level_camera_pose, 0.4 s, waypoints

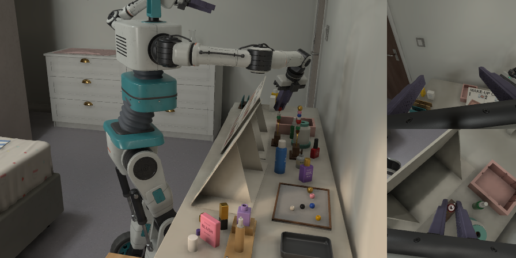R 384 468 1666, -17 89 42, 93 0 38, 19. L 85 70 2004, 96 29 3, 7 -14 -99, 128. Base. Camera 640, 0 33 95, 100 -1 0
R596617667483589542593500538019 L521518751596529503507486401128 B500500500

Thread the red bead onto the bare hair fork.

R596620666483589542593500538035 L521517751
